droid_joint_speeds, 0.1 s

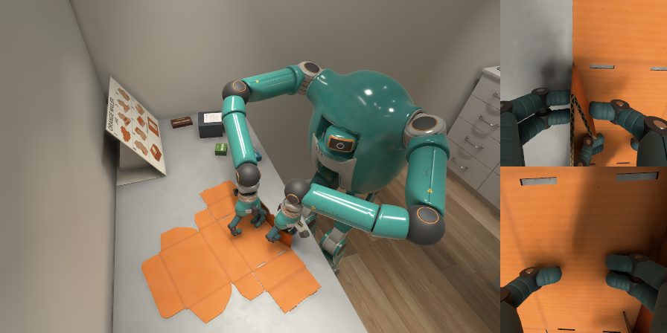R joints 108 34 -101 81 99 -59 -109, 530 -15 5, 8 9 -99, -99 9 -7, 46, tips 0 -32 129, 12 31 130, -12 32 131. L joints 86 50 -71 102 82 -80 -116, 476 90 27, 5 -10 -99, 99 -11 6, 16, tips 0 14 124, 12 -19 128, -12 -19 127. Torso joints 455. Base. Camera 906 428 831, -48 -56 -68, -77 64 2

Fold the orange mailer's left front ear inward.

[0.00, 0.00, 0.00, 0.00, 0.00, 0.00, 0.00, 0.58, 0.000, 0.000, 0.000, 0.000, 0.000, 0.000, 0.000, 0.000, 0.000, -0.01, 0.01, 0.00, 0.07, -0.01, 0.00, 0.06, 1.00, 0.000, -0.019, -0.003, 0.000, 0.015, -0.003, 0.000, 0.014, -0.003, 0.000, 0.000, 0.000, 0.00]
